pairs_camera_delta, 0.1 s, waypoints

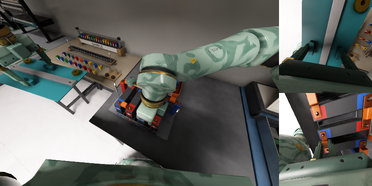R 37 89 359, 0 60 80, 47 -71 53, 17. L -396 -79 365, 0 60 80, 31 -76 57, 99. Base. Head 4 53. Camera 452, 0 -60 -80

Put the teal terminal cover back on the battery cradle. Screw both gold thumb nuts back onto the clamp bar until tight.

R: position x=+0 y=+0 z=+0 rotation rx=+0.5 ry=-0.6 rz=-0.6 grip=-17 | L: position x=+4 y=-1 z=-2 rotation rx=+0.0 ry=+0.3 rz=+0.1 grip=-10 | base forward=+0 left=+0 turn_left=+0.0
